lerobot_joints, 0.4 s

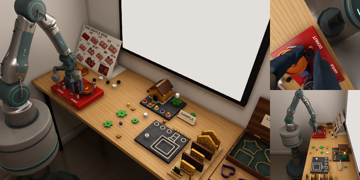R joints -12 26 136 0 19 -34, 391 78 102, -1 0 -100, -72 69 0, 33. Torso joints 271. Base. Camera -185 -1105 1139, 53 56 -63, 73 -68 0
{"j1.pos": -12.2, "j2.pos": 25.9, "j3.pos": 135.6, "j4.pos": -0.2, "j5.pos": 18.7, "j6.pos": -33.8, "grip.pos": 37, "t1.pos": 270.7, "forward.pos": 0.0, "left.pos": 0.0, "turn_left.pos": 0.0}

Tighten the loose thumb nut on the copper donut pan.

{"j1.pos": -10.2, "j2.pos": 25.5, "j3.pos": 136.7, "j4.pos": -0.8, "j5.pos": 18.1, "j6.pos": -93.1, "grip.pos": 37, "t1.pos": 270.7, "forward.pos": 0.0, "left.pos": 0.2, "turn_left.pos": 0.0}
